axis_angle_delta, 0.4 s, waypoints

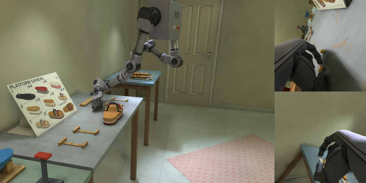R 379 -319 314, 38 -16 -91, 83 -37 41, 5, tips 16 32 108, 22 61 109, 5 44 74, -11 40 66, -27 38 59. L 305 393 3, -49 10 -87, 14 -97 -19, 9, tips 15 -29 108, 22 -63 110, 5 -44 74, -11 -40 66, -27 -37 60. Base. Camera -552 1533 526, 43 -87 -26, -89 -45 3

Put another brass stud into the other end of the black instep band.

right position: 0.0 0.0 0.0; gripper: 0.6; thumb: 0.0 0.1 0.0; index: 0.0 0.0 0.0; middle: 0.0 0.0 -0.1; ring: 0.0 0.0 -0.1; little: 0.0 0.0 -0.1
left position: -0.1 0.0 -0.1; rotation: 0.72 0.66 0.24 0.1; gripper: 0.1; thumb: 0.0 -0.5 0.0; index: -0.1 0.9 0.0; middle: 0.0 0.0 0.0; ring: 0.0 0.0 0.0; little: 0.0 0.0 0.0
base: 0.0 0.0 0.0
